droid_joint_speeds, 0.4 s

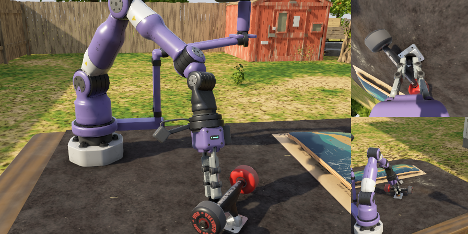R joints -48 30 101 16 30 -65, 317 250 57, 37 5 -93, -90 -20 -38, 14. Camera 833 111 371, -94 12 -30, 13 99 0

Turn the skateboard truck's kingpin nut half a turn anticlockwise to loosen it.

[-0.01, -0.01, -0.03, 0.01, 0.06, 0.03, 1.00]
